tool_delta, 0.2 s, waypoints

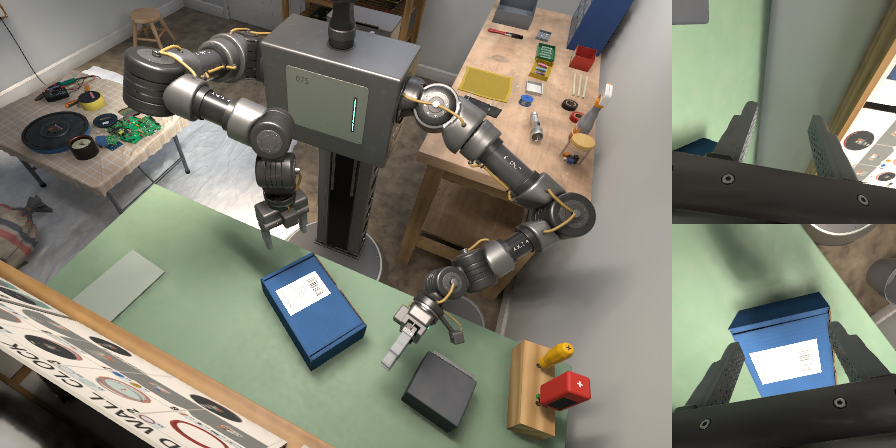R -83 743 530, 4 100 -6, 83 0 55, 82. L 147 774 242, -62 26 -74, -16 -97 -20, 50. Base. Camera 922, 4 79 61, 100 -5 0

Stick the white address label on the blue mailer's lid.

R552488472500501500508 L500499501501500500501 B500500501
